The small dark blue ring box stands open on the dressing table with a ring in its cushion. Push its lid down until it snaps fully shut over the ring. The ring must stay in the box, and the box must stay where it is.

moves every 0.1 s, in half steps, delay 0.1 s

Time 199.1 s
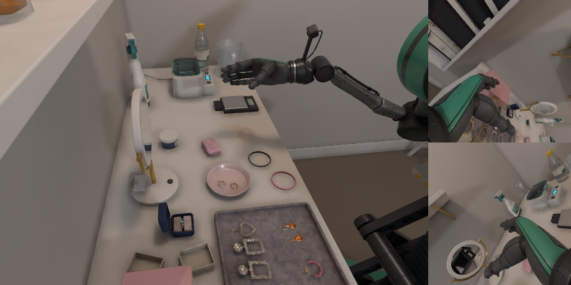C539 R514573413418513445445506583096t515488623i521606624m504606625r487607622l472604602e644603407 L520584263460509591584464541096t515512623i521394624m504394625r487393622l472396602e633612248

hold
R492510488503498497500
R478526469508494493500
R466540448515488489500
R459548431520484485500
R458548421524484484500
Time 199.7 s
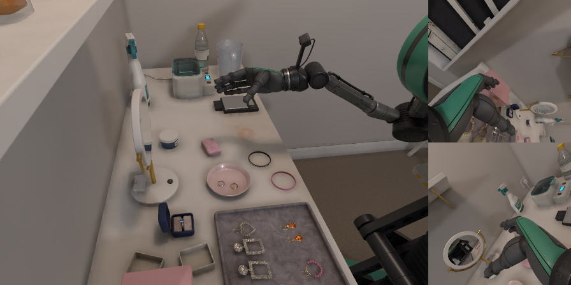C539 R508582402424525440439502579096t515488623i521606624m504606625r487607622l472604602e638605408 L520584263460509591584464541096t515512623i521394624m504394625r487393622l472396602e633612248

R458546417527482485500
R464542415527480487500
R469538416530480488500e449506517
R474534418530482488500e446504515
R478530419530482490500
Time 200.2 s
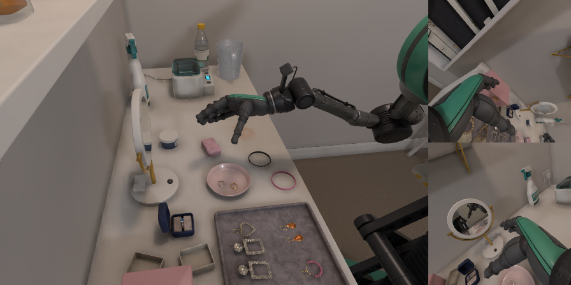C539 R499594379438549439426490567096t515488623i521606624m504606625r487607622l472604602e623608411 L520584263460509591584464541096t515512623i521394624m504394625r487393622l472396602e633612248

R481526422531482492500
R484522425532482494500
R488520430532482494500
R491518433532482496500
R494516437533482498500
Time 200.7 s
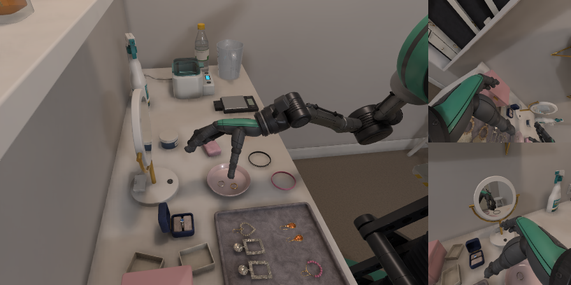C539 R496601361450568447417478550096t515488623i521606624m504606625r487607622l472604602e612609411 L520584263460509591584464541096t515512623i521394624m504394625r487393622l472396602e633612248

R497512438533484498500
R498510442534486500500
R499510446534486500500
R501508449534486502500e456496493
R502506453534486502500e458494493
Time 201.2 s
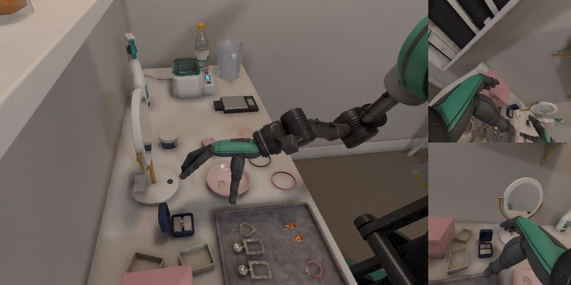C539 R496605346456583465411465529096t515488623i521606624m504606625r487607622l472604602e600609407 L520584263460509591584464541096t515512623i521394624m504394625r487393622l472396602e633612248

R502504461530488503500
R503502470524492503500
R504502480515494501500
hold
hold
